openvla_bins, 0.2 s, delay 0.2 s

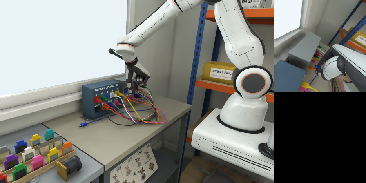R -27 -7 1038, -19 90 39, 66 -18 73, 0, tips 21 52 176, 23 82 178, 9 64 88, -14 61 79, -31 60 72. Base. Camera 427, 6 -95 -30

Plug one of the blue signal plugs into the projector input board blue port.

123 127 133 128 128 128 0 128 128 128 128 128 128 128 128 128 128 128 128 128 128 128 128 128 128
